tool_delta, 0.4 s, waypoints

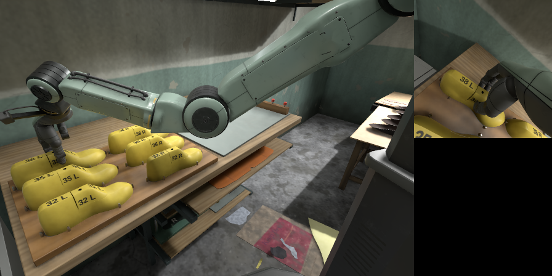R -433 365 547, 2 100 -2, -73 2 69, 39, tips 20 25 149, 31 82 150, 9 85 150, -13 52 67. Base. Camera 444, 1 48 88, 100 -2 0

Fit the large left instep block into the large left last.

R500499472500500500514t500494500i500509500m500507500r500499506 B500500500
